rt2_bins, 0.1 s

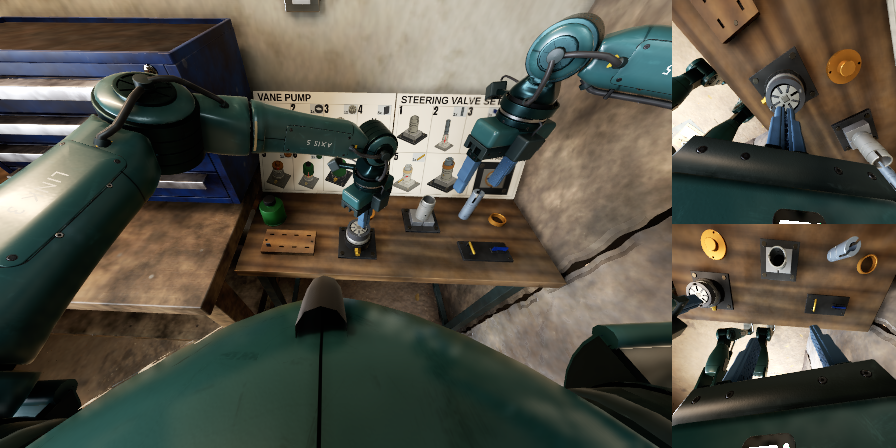R 430 -294 244, -1 1 -100, 21 -98 -1, 70. L 455 -87 109, 0 0 -100, 64 -77 0, 2. Base. Head -3 51. Camera 106 -3 529, 63 -3 -78, -5 -100 0

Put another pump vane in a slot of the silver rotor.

0 128 128 128 128 128 128 93 128 128 127 128 128 128 255 128 128 128 128 128
